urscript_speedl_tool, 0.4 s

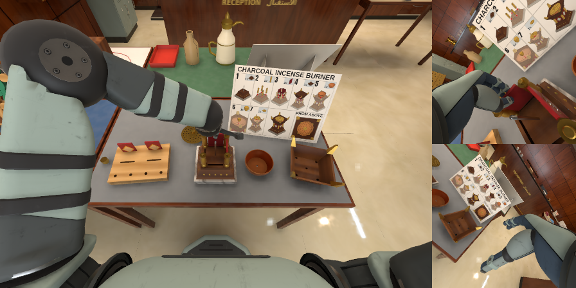R 471 239 179, 0 100 0, 0 0 100, 81, tips 13 -11 103, 20 89 104, 5 90 105, -9 34 55. L -1 495 382, 1 100 1, -5 1 -100, 1, tips 12 -31 104, 19 -45 105, 3 -44 104, -8 -36 47. Base. Head 0 55. Camera 656, 0 82 57, 100 0 0

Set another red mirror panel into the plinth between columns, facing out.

speedl(in_tool([0.000, 0.000, 0.000, 0.00, 0.00, 0.00]), a=5) # right
rq_move(0) # right
set_thumb([0.000, 0.000, 0.000]) # right
set_index([0.000, 0.000, 0.000]) # right
set_middle([0.000, 0.000, 0.000]) # right
set_ring([0.000, 0.000, 0.000]) # right
speedl(in_tool([0.002, 0.000, 0.001, -0.01, 0.00, 0.05]), a=5) # left
rq_move(255) # left
set_thumb([0.000, 0.000, 0.000]) # left
set_index([0.000, 0.000, 0.000]) # left
set_middle([0.000, 0.000, 0.000]) # left
set_ring([0.000, 0.000, 0.000]) # left
set_base([0.000, 0.000, 0.000])
set_head([0.00, 0.00])
